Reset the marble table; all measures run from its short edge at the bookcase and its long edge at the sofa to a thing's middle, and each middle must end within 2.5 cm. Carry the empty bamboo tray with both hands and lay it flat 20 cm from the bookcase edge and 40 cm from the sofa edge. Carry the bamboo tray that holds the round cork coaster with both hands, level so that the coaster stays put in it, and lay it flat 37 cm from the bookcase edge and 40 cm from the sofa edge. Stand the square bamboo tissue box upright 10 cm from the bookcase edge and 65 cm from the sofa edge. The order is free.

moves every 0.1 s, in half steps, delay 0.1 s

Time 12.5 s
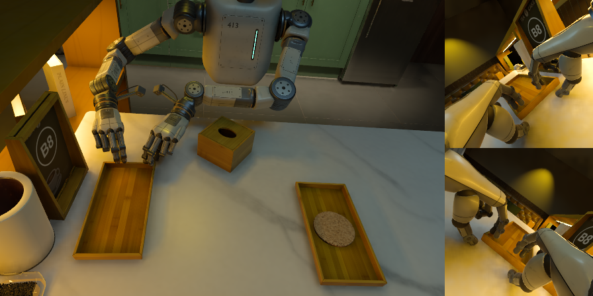C541 R447653407520586453523449417031t516525624i524571625m506571625r490540567l479539560e425626514 L468650407471586458529550582031t515475624i524428625m506428625r490459566l479461559e559621455

R481494481t497494501 L480496483
R485500486 L483504486498502501500
R491510492 L491512492
R496514495t499499500 L497516497t501501500
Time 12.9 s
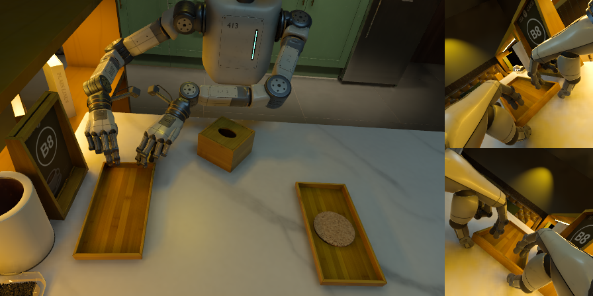C541 R444652403520586453523450417037t515519625i524571625m506571625r490540567l479539560e425625511 L464649404470586458529550582038t515482625i524428625m506428625r490459566l479461559e555620455

R499518498 L499520498t501501500
R499518498t498499500 Lt501501500
hold
hold
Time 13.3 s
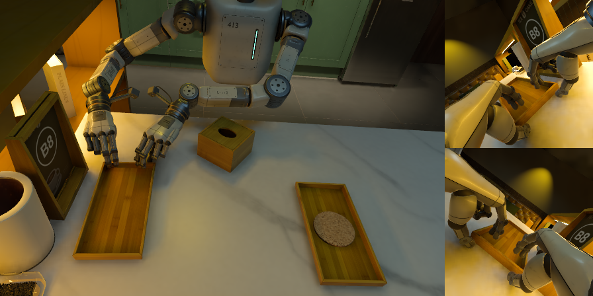C541 R443652403520586453523449417034t515522625i524571625m506571625r490540567l479539560e425626511 L464650404470586458530550581035t515478624i524428625m506428625r490459566l479461559e555620455

hold
R500520500t499502500i500495500m500496500 L501520496t500499501i500505500m500505500
R502524499t500503500 L501526496t499497500
R501522497t500502500i500495500m500496500 Lt499498500i500505500m500505500
Rt500500501i500495500m500496500 L501520496t499500501i500505500m500505500
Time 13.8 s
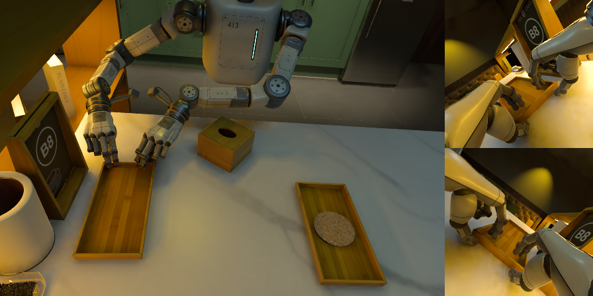C541 R443654403520586453523449417023t515529623i524567625m506568625r490540567l479539560e425626511 L464651404470586458530550581024t516471623i524432625m506432625r490459566l479461559e554621456

R502514499t499499502i500495500m500496501 Li500505500m500505500
Ri500495500m500496501 Lt498503502i500505500m500505500
Rt499499502i500495500m500495500 Lt498503502i500501500m500505500
Rt499494501i500495500m500494499 Lt498502502m500505500
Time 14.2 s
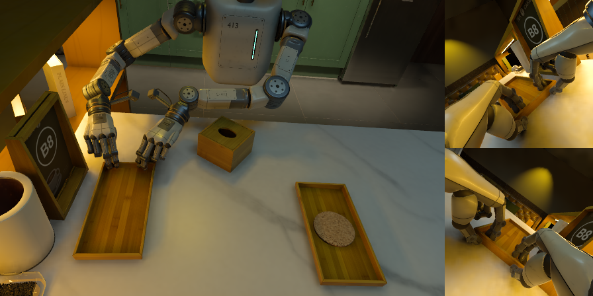C541 R443654403520586453523449417012t516535623i524561626m506563626r490540567l479539560e426627511 L464652404470586458530550581012t517465623i524437626m506438625r490459566l479461559e554621456

Rt499493501i500494500m500494500 Lt498501502m500505500
Ri500499500m500495500 Lt498501502m500505500
Rm500495500 Lt498506501m500505500
Rm500494499 Lm500505500
